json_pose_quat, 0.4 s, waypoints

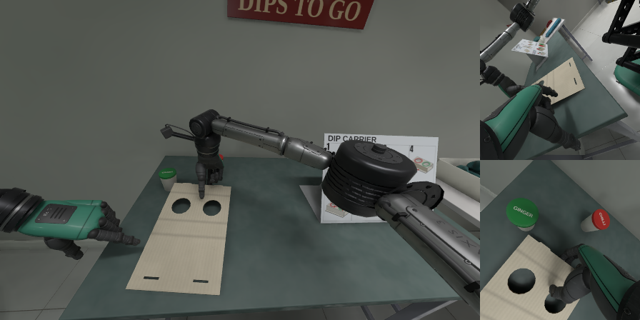R 611 -1 812, -49 11 -87, 85 -17 -50, 40, tips 15 19 124, 24 74 125, 6 74 125, -10 41 66, -22 39 60. L 469 205 813, 15 -16 -98, 5 99 -15, 69, tips 22 9 124, 16 -107 123, 6 -43 77, -10 -40 66, -22 -39 59. Base. Camera 229 -19 1169, 82 -20 -53, -19 -98 6
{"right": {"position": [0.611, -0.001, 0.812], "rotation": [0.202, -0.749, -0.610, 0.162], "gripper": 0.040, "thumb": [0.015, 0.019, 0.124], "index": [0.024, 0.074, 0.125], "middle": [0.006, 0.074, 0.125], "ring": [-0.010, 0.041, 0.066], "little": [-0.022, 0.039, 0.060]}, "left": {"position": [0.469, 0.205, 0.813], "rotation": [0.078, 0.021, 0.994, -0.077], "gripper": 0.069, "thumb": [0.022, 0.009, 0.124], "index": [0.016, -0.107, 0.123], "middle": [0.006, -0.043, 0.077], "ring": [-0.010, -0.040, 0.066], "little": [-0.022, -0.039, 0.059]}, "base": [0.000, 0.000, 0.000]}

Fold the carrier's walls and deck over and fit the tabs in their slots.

{"right": {"gripper": 0.041, "index": [0.024, 0.074, 0.126], "middle": [0.006, 0.075, 0.125], "little": [-0.021, 0.039, 0.060]}, "left": {"gripper": 0.030, "thumb": [0.059, -0.102, 0.076], "index": [0.027, -0.142, 0.098], "middle": [0.004, -0.148, 0.107], "ring": [-0.018, -0.143, 0.099], "little": [-0.041, -0.119, 0.089]}}
